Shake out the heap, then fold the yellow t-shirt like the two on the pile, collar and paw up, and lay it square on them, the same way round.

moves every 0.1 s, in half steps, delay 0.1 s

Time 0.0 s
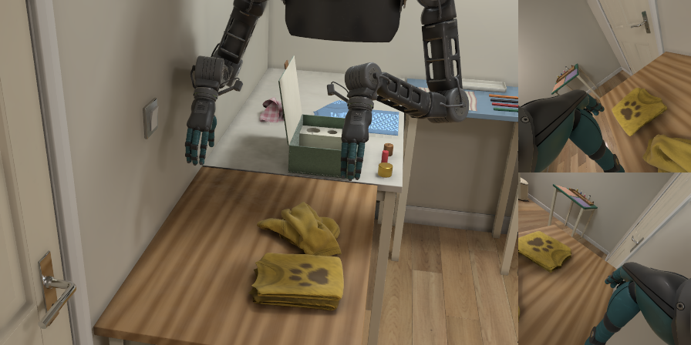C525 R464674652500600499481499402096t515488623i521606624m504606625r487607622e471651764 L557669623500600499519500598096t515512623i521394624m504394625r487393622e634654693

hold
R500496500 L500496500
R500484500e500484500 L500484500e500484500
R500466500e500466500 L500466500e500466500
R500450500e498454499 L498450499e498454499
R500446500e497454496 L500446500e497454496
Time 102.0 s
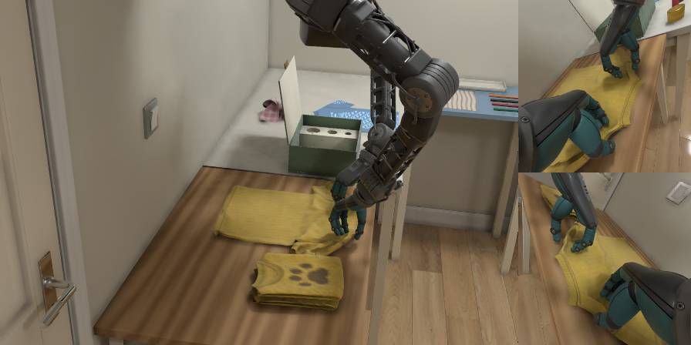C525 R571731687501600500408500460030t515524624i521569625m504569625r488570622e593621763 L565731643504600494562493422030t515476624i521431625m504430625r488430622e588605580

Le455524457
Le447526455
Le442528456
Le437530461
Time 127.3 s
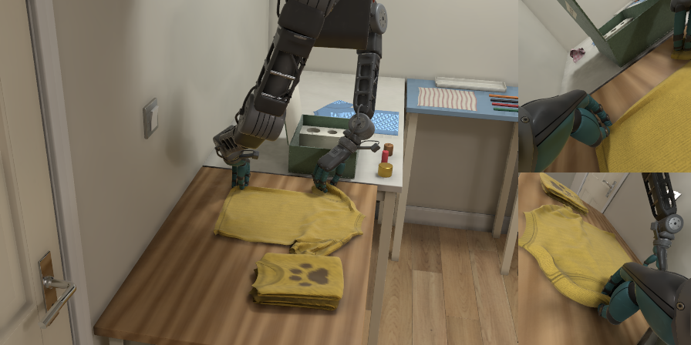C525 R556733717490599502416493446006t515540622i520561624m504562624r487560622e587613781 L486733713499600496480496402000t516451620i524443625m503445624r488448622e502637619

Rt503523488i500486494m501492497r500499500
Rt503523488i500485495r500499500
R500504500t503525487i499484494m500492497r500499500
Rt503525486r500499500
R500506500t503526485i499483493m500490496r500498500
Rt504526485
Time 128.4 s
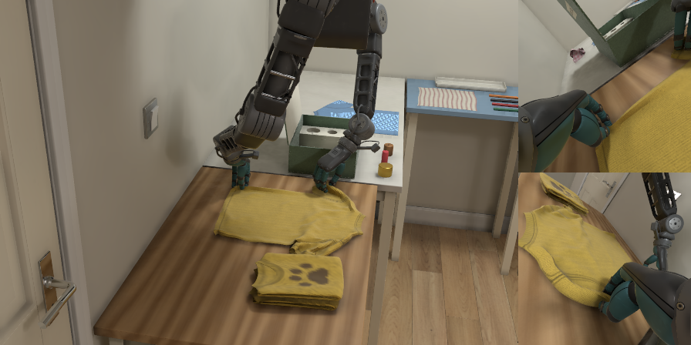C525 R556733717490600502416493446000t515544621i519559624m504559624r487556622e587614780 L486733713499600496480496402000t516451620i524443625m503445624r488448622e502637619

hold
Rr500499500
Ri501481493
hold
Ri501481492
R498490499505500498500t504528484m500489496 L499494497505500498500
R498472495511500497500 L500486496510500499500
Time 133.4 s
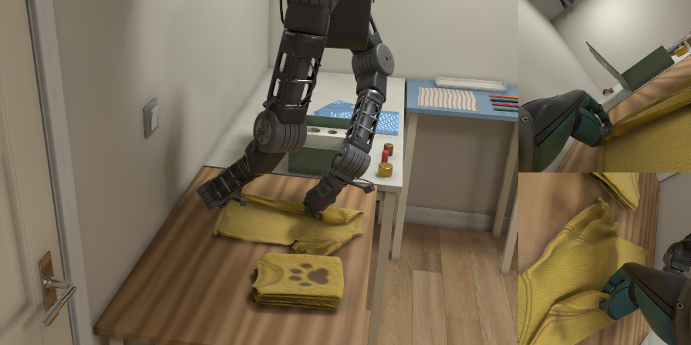C525 R547726670504574568418541459000t516547621i521560625m503556624r487553622e584632722 L482729695511582556483557419000t516451620i524443625m503445624r488448622e512640605

R508498532 L499500497
R505504532i498477490
R505512523507500499500 L499502497
R501516510513500498500 L499504497
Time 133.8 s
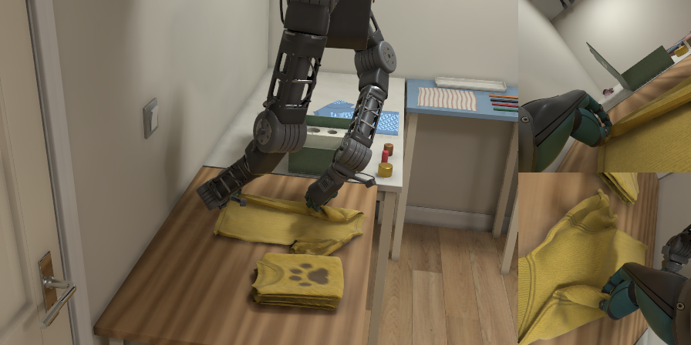C525 R548725675504574568419542459000t516547621i523559625m503556624r487553622e586631726 L482730694511582556483557419000t516451620i524443625m503445624r488448622e512640605

R500518500515500497500t504528484i493480491m501489495r500499500 L498504495
R499518497513500498500
R500512500508500498500i492482492
R500506500m502488495 L500500500
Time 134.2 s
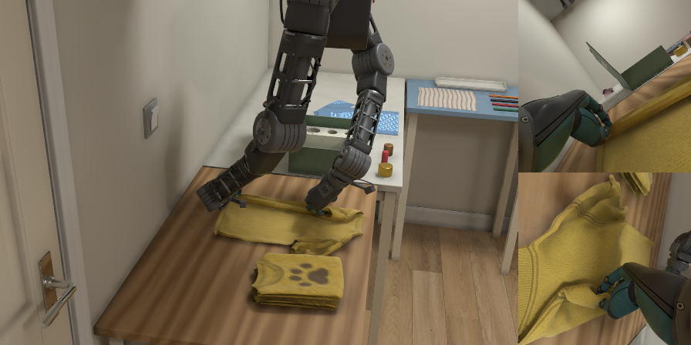C525 R548729677505566575419546464000t516549621i530555624m503557625r487552622e583632721 L482730693511582556483557419000t516451620i524443625m503445624r488448622e512640605

hold
Rr500499500
hold
hold
R502494501494498499500
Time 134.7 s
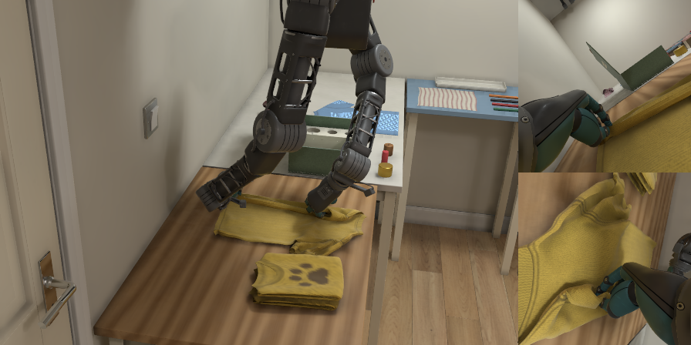C525 R548729677505566575419547464000t517550621i530554624m504557626r487551622e582632720 L482730693511582556483557419000t516451620i524443625m503445624r488448622e512640605

R501486503487498495500
R501478507478496490500
R499472511473494487500
R500470516470494488500
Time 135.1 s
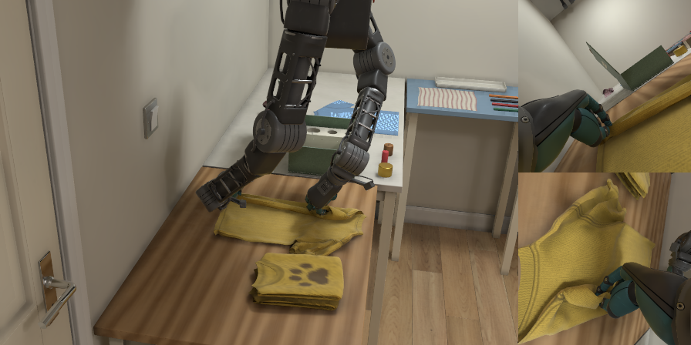C525 R548726677507574567422546457000t517550621i530555624m504557626r487551622e587631730 L482730693511582556483557419000t516451620i524443625m503445624r488448622e512640605

R502470517468494487500
R501474519467494489500
R500478521467494489500
R503482524468494487500
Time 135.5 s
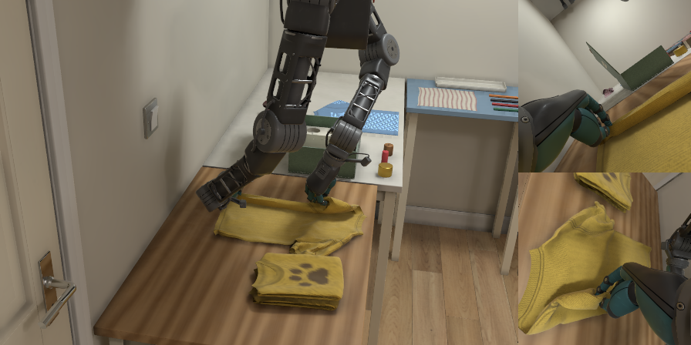C525 R549721679511586550428542444000t517550621i530555624m504557626r487551622e591628745 L482730693511582556483557419000t516451620i524443625m503445624r488448622e512640605

R502486526468494487500
R503490527468494487500
R502494529468494487500
R506496531473492494500
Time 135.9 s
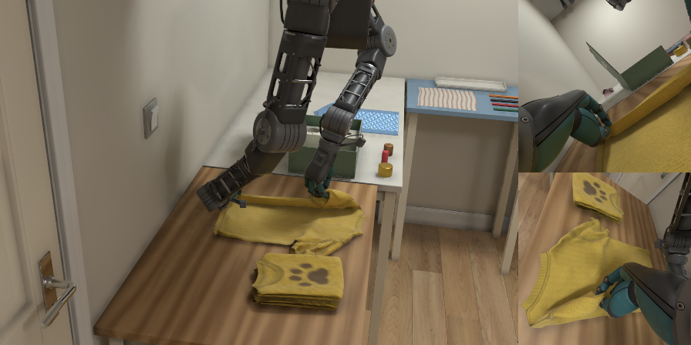C525 R549718683517593533434535434000t517550621i530555625m504557626r487551622e590625757 L482730693511582556483557419000t516451620i524443625m503445624r488448622e512640605

R507498536478492502500
R512500545483492509500
R511504554485494510500
R513504562487494511500
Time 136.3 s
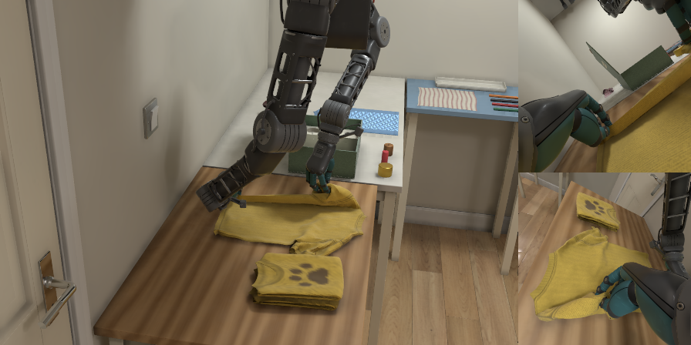C525 R551718691515597518438523425000t517550621i530555625m504557626r487551622e588618774 L482730693511582556483557419000t516451620i524443625m503445624r488448622e512640605

R516506566487492511500
R515506559488492509500
R513508546492496507500
R506504526495498504500
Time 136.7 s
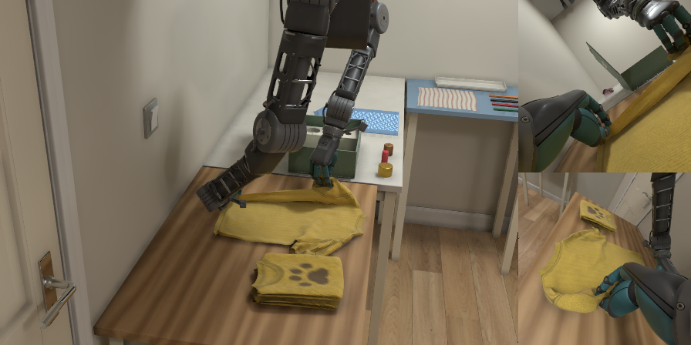C525 R553719702508599510441513421000t517550621i530555625m504557626r487551622e588612782 L482730694511582556483557419000t516451620i524443625m503445624r488448622e512640605

hold
hold
hold
hold
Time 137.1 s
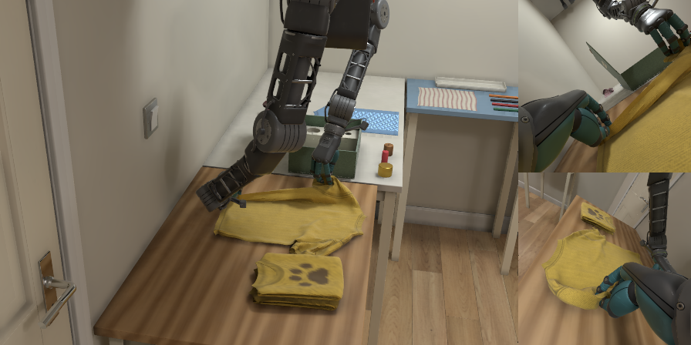C525 R554719705506600508441510420000t517550621i530555625m504557626r487551622e589609784 L482730693511582556483557419000t516451620i524443625m503445624r488448622e512640605

hold
R498500495501494498500
R498498487504486497500
R493496480505476498500
R496494475508468498500
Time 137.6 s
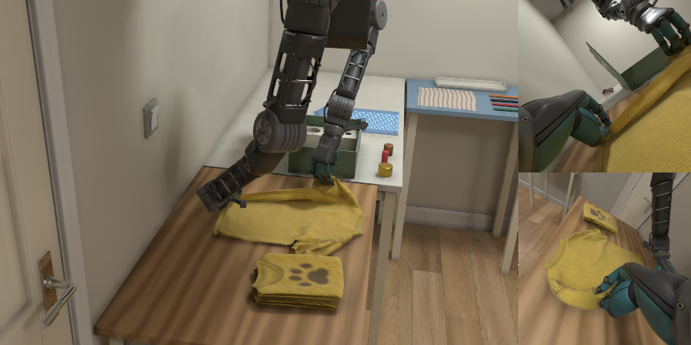C525 R554719704506599510446512417000t517550621i530555625m504557626r487551622e584612785 L482730693511582556483557419000t516451620i524443625m503445624r488448622e512640605

R495496472508464498500t503526484
R496496470507464495500
R496498470507464495500
R495498472509464496500
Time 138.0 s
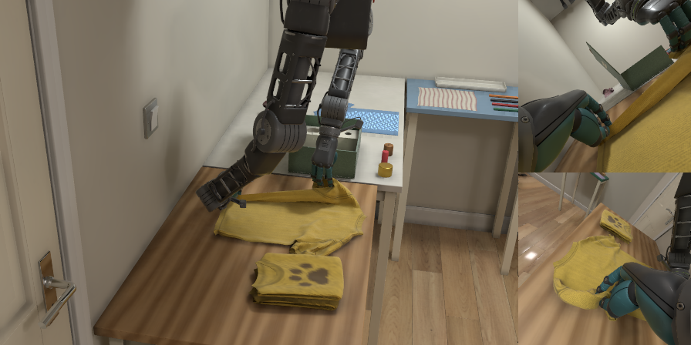C525 R553718699505598517468518407000t517550621i530555625m504557626r487551622e574618785 L482730693511582556483557419000t516451620i524443625m503445624r488448622e512640605

R496498470508464498500
R496498470508464498500
R496500470508464498500e454532477
R496500470512466500500e456532471
